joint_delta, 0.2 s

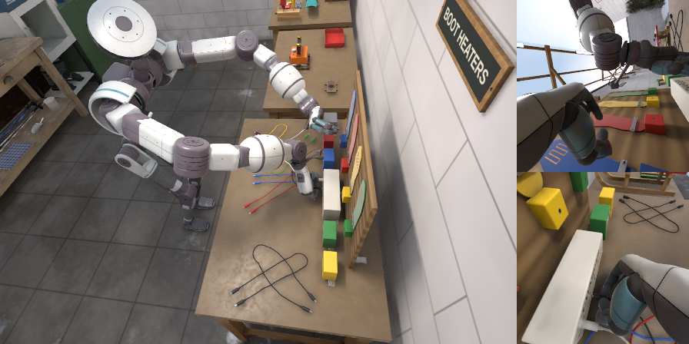R joints 123 35 -123 80 -105 63 -19, 905 -275 26, 43 32 -84, -10 -91 -40, 0, tips 24 42 133, 27 68 135, 9 56 78. L joints 118 17 -123 63 -105 -51 151, 975 -133 253, 81 -59 -6, 45 68 -57, 11, tips 24 -36 133, 26 -80 135, 9 -54 92. Torso joints 443. Base. Camera 864 -1038 1127, -17 60 -78, 98 13 -11

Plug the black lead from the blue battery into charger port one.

R497496502489503499493500t504523487i505478485m500499501 L499499500498500499501499t499501500m500500500 B500500500
